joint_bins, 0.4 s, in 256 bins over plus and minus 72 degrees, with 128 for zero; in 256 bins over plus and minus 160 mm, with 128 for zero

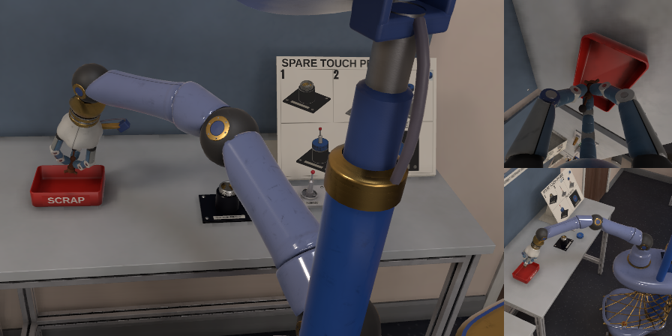R joints 7 64 48 46 -50 58 -114, 785 133 90, 43 8 -90, -73 61 -30, 7, tips 0 -10 145, 10 6 146, -10 6 146. Torso joints 493. Camera -299 423 792, 68 -49 -54, -54 -84 8

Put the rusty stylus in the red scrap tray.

130 132 130 133 121 122 133 0 128 128 128 128 128 128 128 128 128 127
